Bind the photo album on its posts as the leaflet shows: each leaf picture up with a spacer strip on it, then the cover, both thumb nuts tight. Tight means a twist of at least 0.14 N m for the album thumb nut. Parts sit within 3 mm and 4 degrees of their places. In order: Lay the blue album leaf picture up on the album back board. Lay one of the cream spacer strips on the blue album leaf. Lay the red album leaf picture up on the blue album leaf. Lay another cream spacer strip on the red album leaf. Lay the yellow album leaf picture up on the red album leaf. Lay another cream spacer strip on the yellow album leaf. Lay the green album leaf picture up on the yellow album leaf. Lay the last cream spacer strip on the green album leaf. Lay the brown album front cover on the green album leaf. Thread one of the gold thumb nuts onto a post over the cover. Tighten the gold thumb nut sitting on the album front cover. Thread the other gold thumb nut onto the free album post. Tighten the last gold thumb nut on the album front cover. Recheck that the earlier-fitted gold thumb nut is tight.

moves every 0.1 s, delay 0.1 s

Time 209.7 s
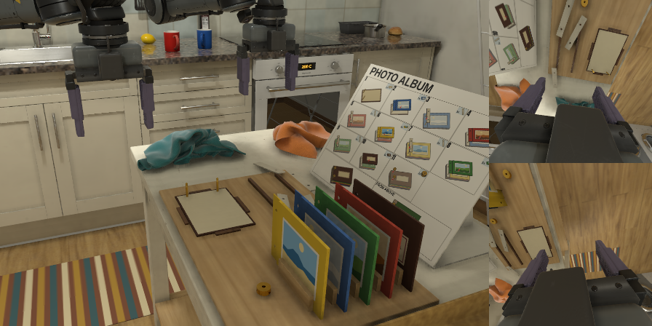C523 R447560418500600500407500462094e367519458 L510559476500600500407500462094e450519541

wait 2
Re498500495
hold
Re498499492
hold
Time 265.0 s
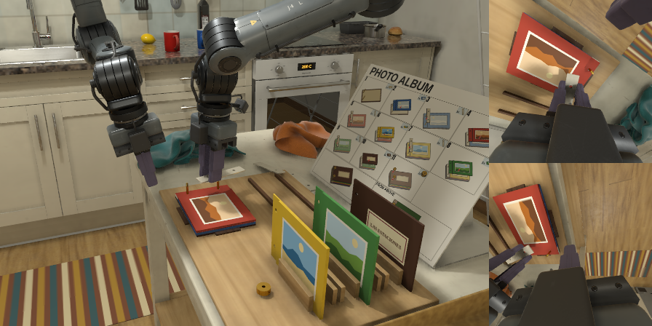C523 R453599451519598507409520464000e409542531 L479602464493600501437495578021e553506457

L476502506498519496500
L486505504499512497500
L495507501
L500505500
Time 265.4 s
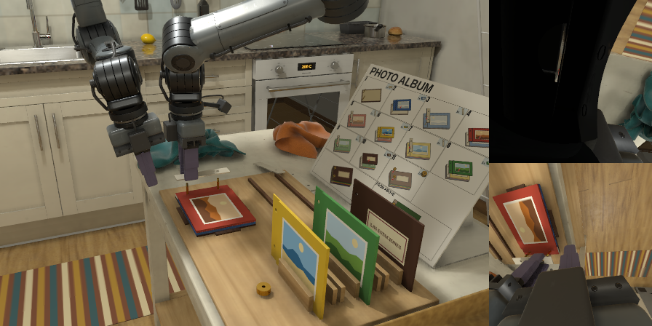C523 R452599451519598507409520464000e409542531 L469604466500600500462500593021e536508452

L501502501
L500501501
hold
hold
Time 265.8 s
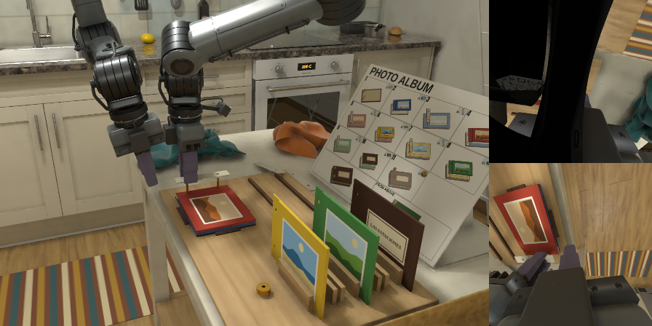C523 R453599451519598507409521464000e409542531 L469605466500600500462500593021e536508453

L500502500
L500504500
L500505500
L501505500
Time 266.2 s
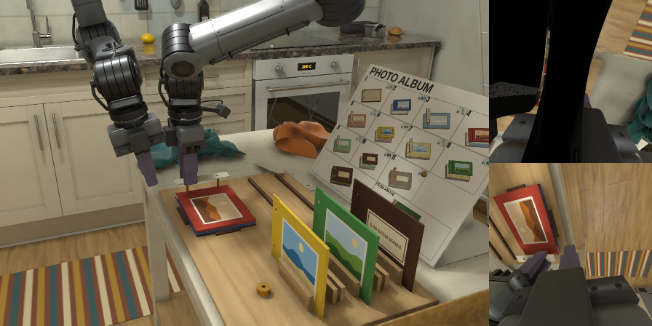C523 R453599451519598507409521464000e409542531 L469606466500600500462500593021e536509453

L501504500
L500502500
hold
hold
hold
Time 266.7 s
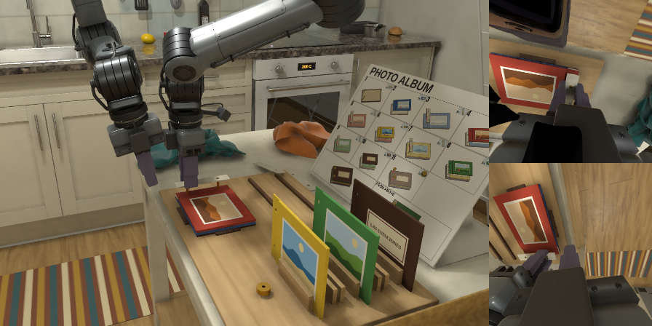C523 R453599451519598507409521464000e409542531 L469607466500600500462500593021e536510453

L500502500e498498498
L500504500
L500507500
L500510500
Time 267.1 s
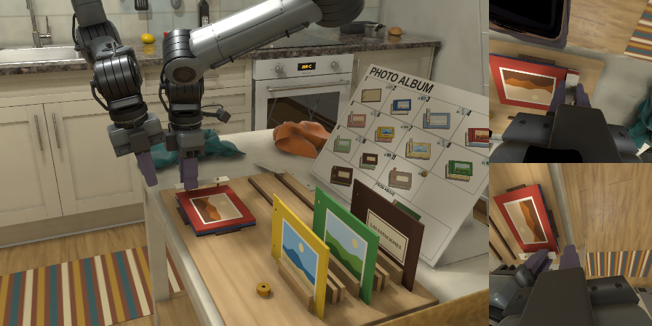C523 R453599451519598507409521464000e409542531 L469609466500600500462500593021e536510453

L500509500
L500506500500500500510
L500503500500500500508
hold
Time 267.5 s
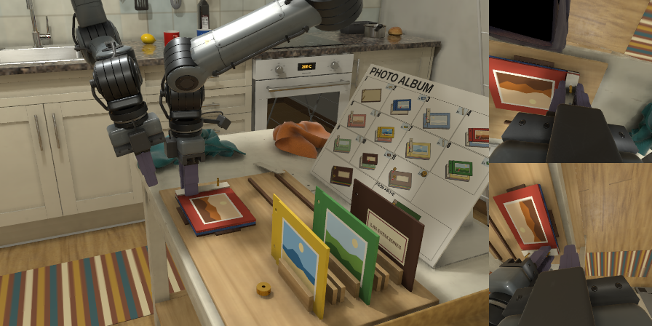C523 R453599451519598507409521464000e409542531 L469612466500600500462500593025e535511454

hold
hold
hold
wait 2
L500492500
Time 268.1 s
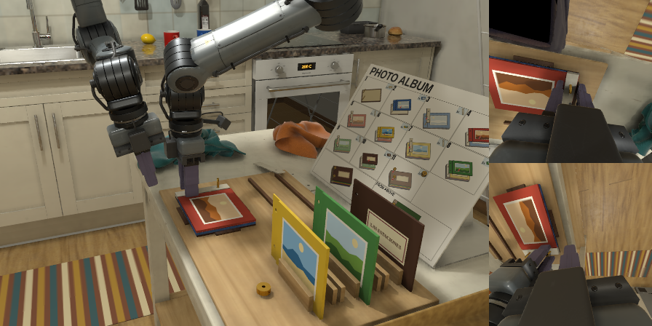C523 R453599451519598507409521464000e409542531 L469612466500600500462500593029e535511454

L501482499
L505474492500497500500
L510469483499492500495
L518471470499486500500
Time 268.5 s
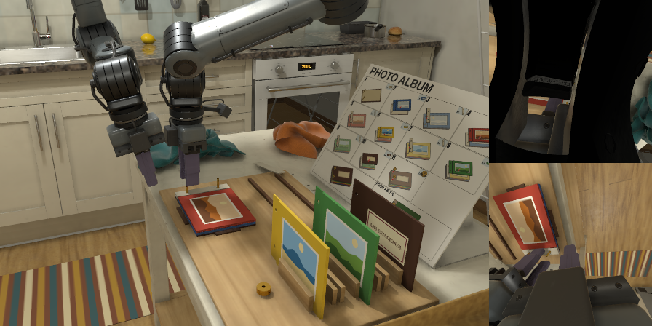C523 R453599451519598507409521464000e409542531 L471601463500600499457501590029e539506452

L525475459498480501500e529478495
L529477453498477501500e531477497
L529478453498477501500e528479500
L529479453498476501500
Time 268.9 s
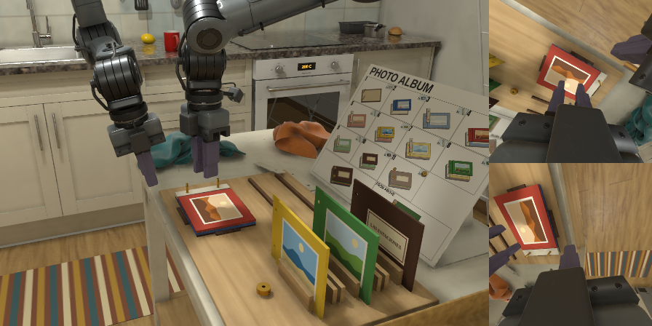C523 R453599451519598507409521464000e409543531 L481592446499600497433502574024e549499450

L529479453498476501500
L530481452498477500500e517479499
L530483451498477500500e513474496
L530485450497476501500e511479498
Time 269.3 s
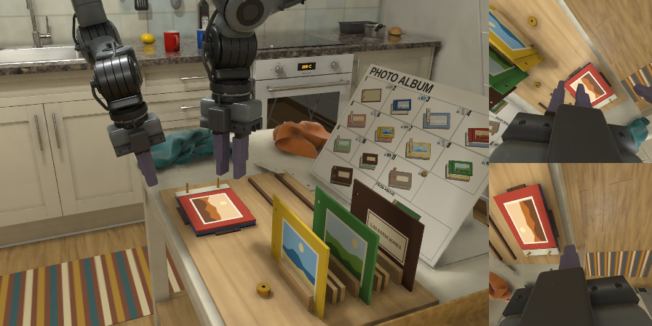C523 R453599451519598507409521464000e409542531 L496582422500600493409503541024e560487450

L530488451497476501500e508488500
L531493451498475501500e503493499
L531495450498475501500
L531497449497476501500
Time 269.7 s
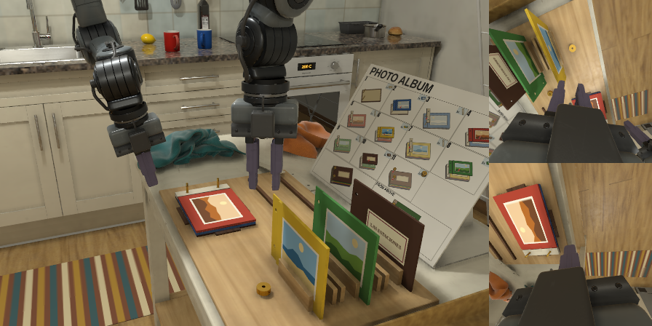C523 R453599451519598507409521464000e409542531 L510578400502599490400502504024e562483450

L532500450497476501500
L531501451497475501500
L528502455498477500500
L518506471498486500500
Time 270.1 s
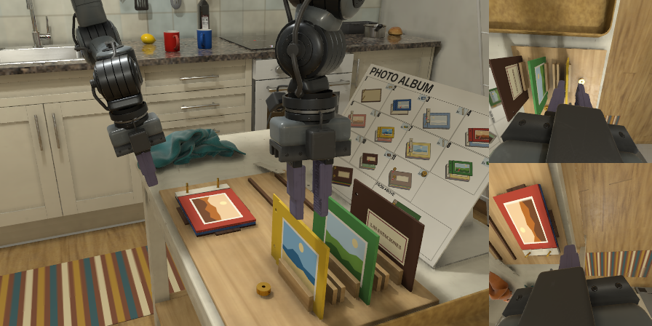C523 R453599451519598507409521464000e409542531 L524578379505599488405500468024e555484446

L508510488499494500500
L503509498
hold
hold
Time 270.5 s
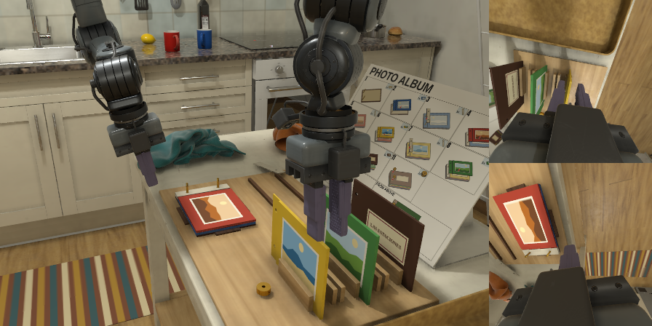C523 R453599451519598507409521464000e409542531 L526581376505599488407500463024e552485445

L500500500
L500501500
L499508500
L499516500
L500523500
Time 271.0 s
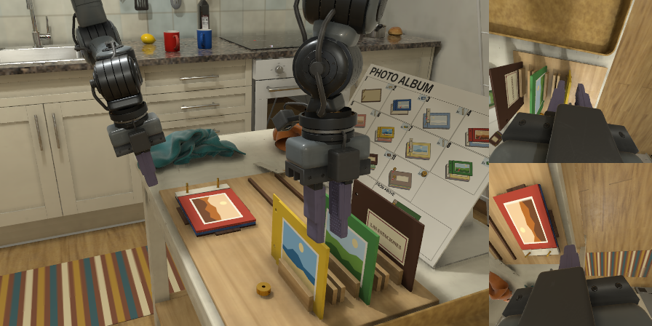C523 R453599451519598507409521464000e409542531 L526584375505599488407500463024e550487445

L500526500
L500525500
L499522500
L500516500
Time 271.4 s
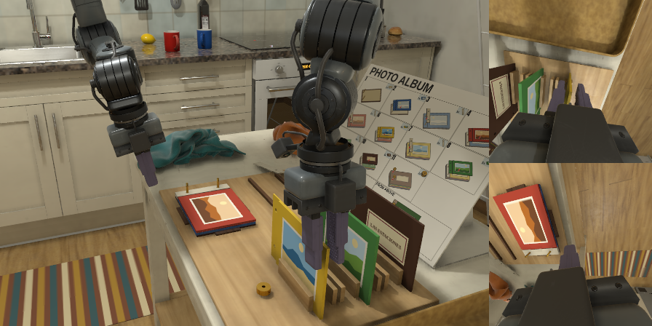C523 R453599451519598507409521464000e409542531 L526594376505599488407500463024e544493446

L500510500
hold
L500501500
L500500500499500500476
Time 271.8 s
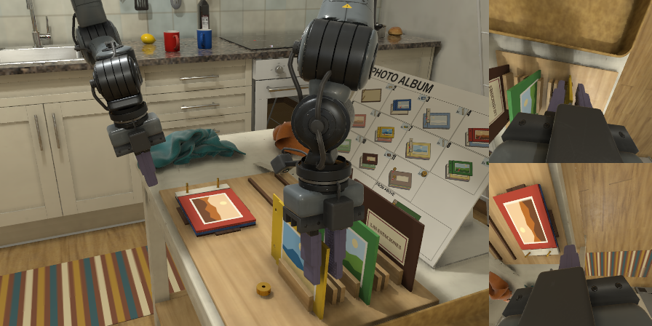C523 R453599451519598507409521464000e409542531 L526598376505599488407500463024e543494446

hold
L500500500
hold
hold
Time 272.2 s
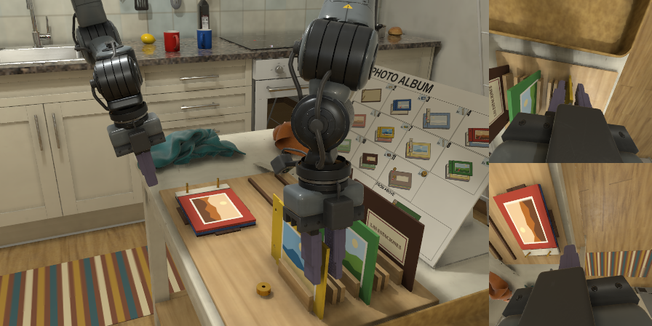C523 R453599451519598507409521464000e409542531 L526598376505599487407500463010e543494446

hold
hold
hold
L500491500
L499481502
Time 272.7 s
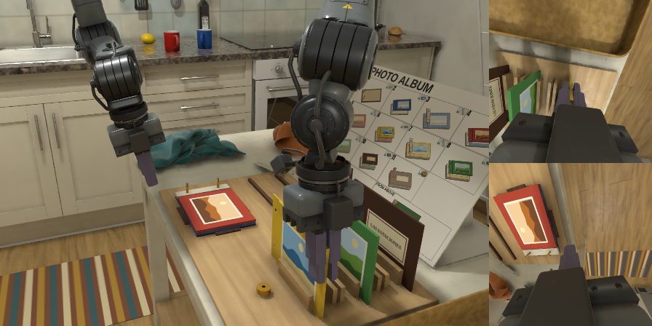C523 R452599451519598507409521464000e409542531 L526597376506599487407500463009e545493446

L496475510
L491475523
L484482539e533493512
L479489552e530498515
